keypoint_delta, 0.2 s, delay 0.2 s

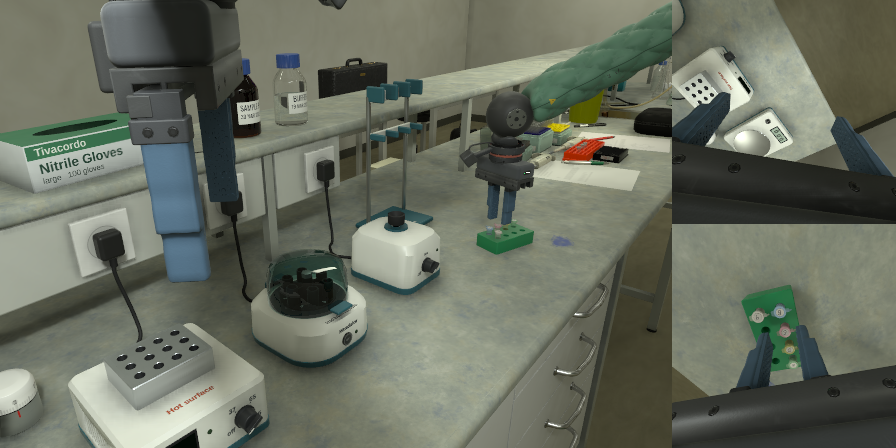R 330 402 982, 0 100 0, -50 1 86, 27. L -82 115 293, 0 100 0, 6 0 -100, 110. Camera 465, -1 39 92, 100 3 0

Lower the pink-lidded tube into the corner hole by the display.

R501519499 L500500500
